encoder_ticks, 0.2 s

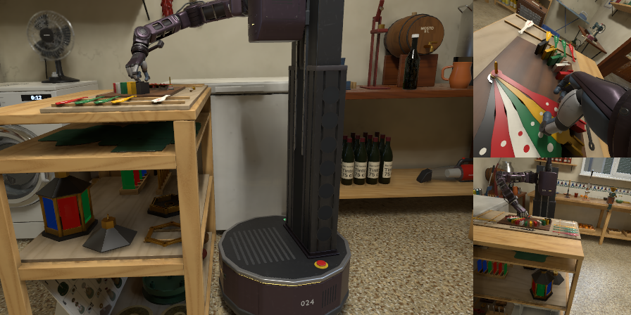R joints 87 55 -109 86 128 -47 -49, 497 -196 880, -17 9 -98, 47 89 0, 25, tips 13 13 91, 13 65 92, 5 37 62, -9 34 56, -18 32 50. Torso joints 653. Base. Camera 419 1175 944, -19 -94 -27, -98 20 -2
3042,2678,811,3024,3499,1516,1493,25,13,13,91,13,65,92,5,37,62,-9,34,56,-18,32,50,653,0,0,2048

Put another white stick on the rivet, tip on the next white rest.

3097,2700,785,3040,3509,1505,1523,25,12,12,91,13,65,92,5,37,62,-9,34,56,-18,33,50,654,0,0,2048
